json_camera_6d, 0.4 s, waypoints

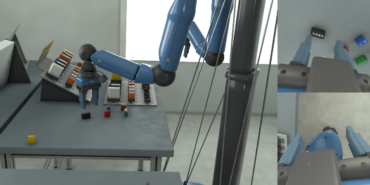R 235 -222 1947, -13 86 50, 92 -9 39, 94. L -213 49 1395, -3 94 34, 75 -20 63, 52. Base. Camera 588, 4 -94 -34
{"right": {"position": [0.235, -0.222, 1.947], "rotation": [-0.375, -0.508, 0.775, 0.918, -0.087, 0.387], "gripper": 0.094}, "left": {"position": [-0.213, 0.049, 1.395], "rotation": [-0.662, -0.273, 0.698, 0.749, -0.205, 0.631], "gripper": 0.052}, "base": [0.000, 0.000, 0.000]}

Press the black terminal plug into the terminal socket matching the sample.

{"right": {"position": [0.235, -0.222, 1.947], "rotation": [-0.375, -0.508, 0.775, 0.918, -0.087, 0.386], "gripper": 0.094}, "left": {"position": [-0.226, 0.060, 1.393], "rotation": [-0.566, -0.301, 0.767, 0.824, -0.164, 0.543], "gripper": 0.052}, "base": [0.000, 0.000, 0.000]}
